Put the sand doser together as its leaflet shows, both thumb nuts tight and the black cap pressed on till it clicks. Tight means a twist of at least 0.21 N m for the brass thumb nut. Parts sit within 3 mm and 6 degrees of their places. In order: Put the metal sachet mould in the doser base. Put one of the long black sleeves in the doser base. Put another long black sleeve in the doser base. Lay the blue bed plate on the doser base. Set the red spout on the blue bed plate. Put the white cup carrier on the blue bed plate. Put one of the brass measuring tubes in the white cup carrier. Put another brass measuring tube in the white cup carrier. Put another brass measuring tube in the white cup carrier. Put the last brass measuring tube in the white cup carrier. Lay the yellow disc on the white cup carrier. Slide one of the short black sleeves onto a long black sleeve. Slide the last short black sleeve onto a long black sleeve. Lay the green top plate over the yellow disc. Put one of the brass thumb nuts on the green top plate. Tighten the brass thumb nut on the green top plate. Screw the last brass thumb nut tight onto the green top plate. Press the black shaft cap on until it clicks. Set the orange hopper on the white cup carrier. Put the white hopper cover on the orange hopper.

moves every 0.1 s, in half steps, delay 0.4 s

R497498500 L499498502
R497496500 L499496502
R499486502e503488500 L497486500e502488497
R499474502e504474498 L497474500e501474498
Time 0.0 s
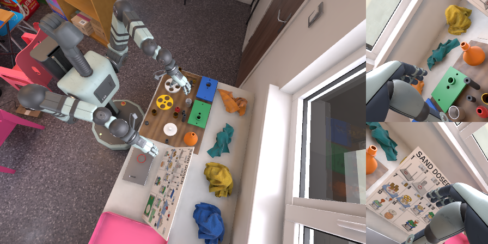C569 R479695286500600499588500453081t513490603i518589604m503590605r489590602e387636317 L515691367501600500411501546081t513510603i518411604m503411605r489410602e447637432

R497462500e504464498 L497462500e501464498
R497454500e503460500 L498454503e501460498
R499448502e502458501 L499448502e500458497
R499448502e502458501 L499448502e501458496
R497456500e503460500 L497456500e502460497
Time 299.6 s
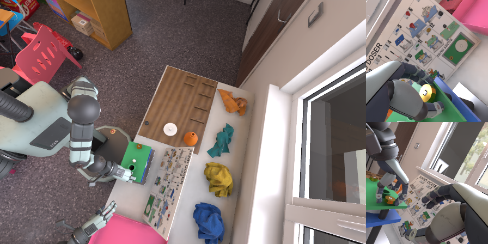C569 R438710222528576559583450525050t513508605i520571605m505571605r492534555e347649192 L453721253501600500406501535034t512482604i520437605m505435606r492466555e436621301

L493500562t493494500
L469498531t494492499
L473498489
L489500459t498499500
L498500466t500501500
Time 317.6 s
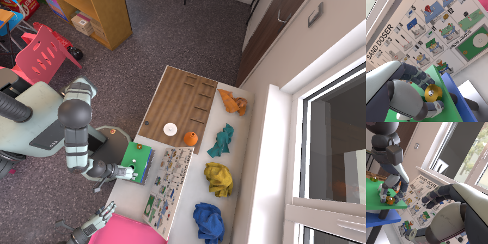C569 R438709222528575559583450525050t513508605i520571605m505571605r492534555e347649192 L456721256501600499400501508025t512481604i520442606m505443606r492466555e431621298

Lt504470488i498517494m499516493
Lr500500498
L499498502500502500500r500500498
L499498502500534500500i497516495r500500498
L502498501500574500500
L500498503500592500500m500514494r500500498
L502498501498594499500
L498498499498566499500t495471488i498518494m501511495r500499498e563504560
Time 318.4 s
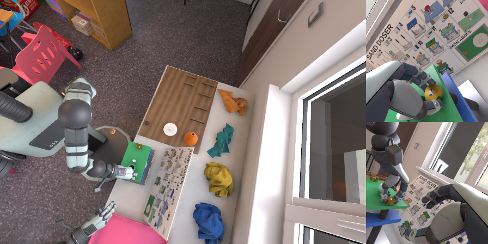C569 R438709222528575559583450525050t513508605i520571605m505571605r492534555e347649192 L456721256501600499400501509022t512478604i521444605m505444605r492466551e431621298

L497498498498528499500t491471488
L495496496500508500500
Lt487471488m500508496r500499499
hold
Lt486471487
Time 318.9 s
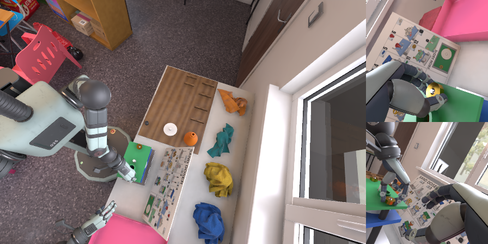C569 R438709223528576559583450525050t513508605i520571605m505571605r492534555e347649192 L456722257501600499430501572018t524477604i519443605m504449604r492466549e445618313

hold
Lt485471487m501509496r500499500
Lt489473489i499516495
Lt496488497i500507498m501504498
Lt501500500i499500500m500500499r500501500
L497498498t500501500i499500500m500499500r500501500
Li500499500
Lt499500500i500499500m500499500
Lt499501500i500498500m500499500
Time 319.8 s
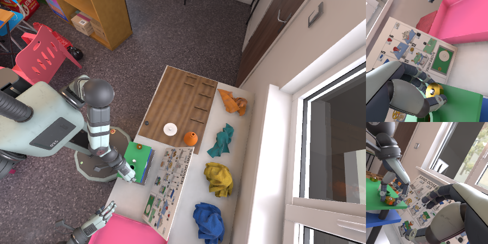C569 R438709222528576559583450525050t513508605i520571605m505571605r492534555e347649192 L456722256501600500432501574020t522478604i520443605m503448605r492464547e446618314

Lt498504500i500495500m500494500r500500501
Lt494505500m501492500r500501504
Lt493503500i501498500m502492500r500502505
L499500504500498500500t494501500m502497500r500502505
L499500504500474500500t496500500r500501504
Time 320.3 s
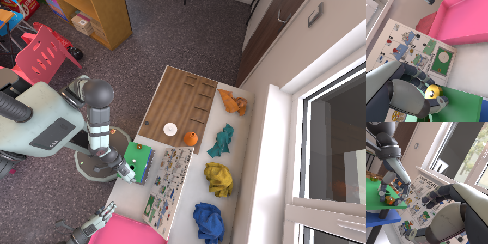C569 R438710222528575559583450525050t513508605i520571605m505571605r492534555e347649192 L456721256501600499433502574025t522481604i519441606m503445605r492464547e446618314

L498500503500438500500r500500503
L497498500500418500500
L497498500500414500500t499500500
L498500503498438499500r500500501
L499500504498474499500
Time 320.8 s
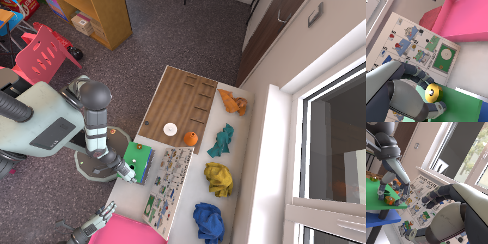C569 R438709222528576559583450525050t513508605i520571605m505571605r492534555e347649192 L456722256501600500423501564034t514484604i520438606m505437605r492467554e444618312

hold
hold
hold
L499498502
hold
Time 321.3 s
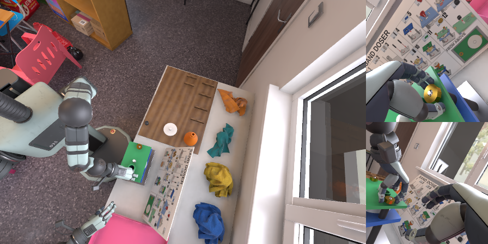C569 R438710222528575559583450525050t513508605i520571605m505571605r492534555e347649192 L455721256502600499401502517034t513484604i520438606m505437605r492467555e432621299

Li500502500
Lt500496500i500505500m500504500
Lt500495500i500506500
Li500506500m500504500
Lt500496500m500504500
Lt500501500i499501499m500504500
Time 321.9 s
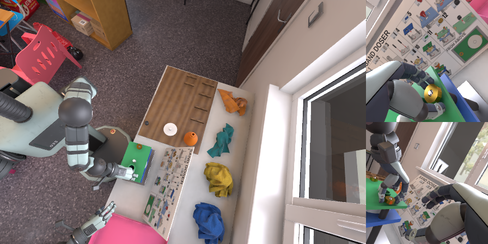C569 R438709222528575559583450525050t513508605i520571605m505571605r492534555e347649192 L455721256502600499401502517034t513484604i520438606m505437605r492467556e432621299

Lt500499500i499504499m500501500
Lt501486497i499510498m500505498r500500499
Lt502473491i498515495m500510495r500500497
Lt503468487i498518494m499514494
hold
Li497518494r500500498
Lt503478493i497514496m500510497r500500498
